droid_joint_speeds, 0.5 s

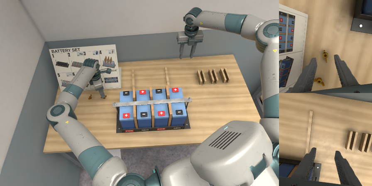R joints 112 23 -122 70 -63 77 49, 736 -197 247, 0 0 -100, -18 -98 0, 50. L joints 81 37 -91 66 87 -81 -54, 737 343 63, -1 0 -100, -99 -12 1, 47. Torso joints 677. Base. Camera 14 195 1072, 55 -7 -84, -22 -97 -6

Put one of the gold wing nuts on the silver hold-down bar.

[0.00, 0.00, 0.00, 0.00, 0.00, 0.00, 0.00, 0.61, 0.00, 0.00, 0.00, 0.01, 0.00, 0.00, 0.01, 0.64, 0.000, 0.000, 0.000, 0.000]
